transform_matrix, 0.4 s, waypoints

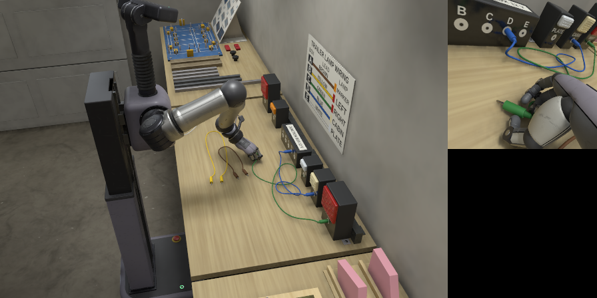R 446 5 823, 32 21 -92, 55 -84 0, 12, tips 14 22 91, 15 57 92, 6 37 62, -9 34 56. Base. Camera 112 -1310 1845, 12 80 -59, 98 -18 -4
matrix: 0.771 0.549 0.322 0.446 0.508 -0.836 0.209 0.005 0.384 0.002 -0.923 0.823; gripper: 0.012; thumb: 0.014 0.022 0.091; index: 0.015 0.057 0.092; middle: 0.006 0.037 0.062; ring: -0.009 0.034 0.056
base: 0.000 0.000 0.000

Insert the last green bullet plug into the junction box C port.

matrix: 0.797 0.511 0.322 0.446 0.475 -0.859 0.190 0.008 0.373 0.002 -0.928 0.824; middle: 0.006 0.036 0.062
